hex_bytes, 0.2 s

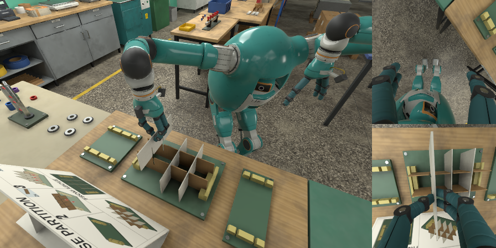R -91 428 406, 10 99 -4, 90 -10 -43, 0, tips 0 -6 144, 12 8 146, -12 8 146. L 430 379 548, 0 100 0, -94 0 -33, 126, tips 0 75 145, 12 -74 147, -12 -74 147. Base. Camera 602, 1 68 73, 100 -2 0

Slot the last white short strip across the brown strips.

7FC7E18657EB802802FFF800800800800800800800800800800800800800800800000800800800800800800800800800800800800
